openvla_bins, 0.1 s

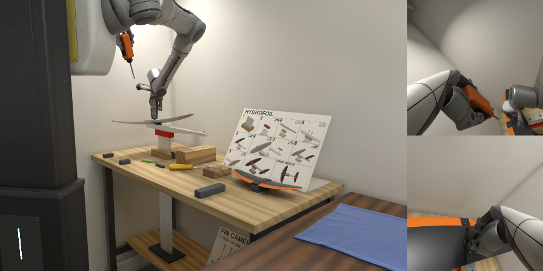R -259 -101 1668, -2 97 23, -11 -23 97, 3, tips 17 41 134, 26 59 135, 7 62 135, -11 44 69. L -364 -421 1482, 14 84 52, -54 51 -67, 36, tips 14 -24 134, 26 -76 136, 7 -77 136, -12 -67 131. Base. Camera 391, 0 -99 -17

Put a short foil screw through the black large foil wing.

128 129 128 128 128 128 2 128 128 128 128 128 128 128 128 128 128 128 128 128 128 128 128 128 128 51 128 128 128 128 128 128 128 128 128 128 128 128 128 128 128
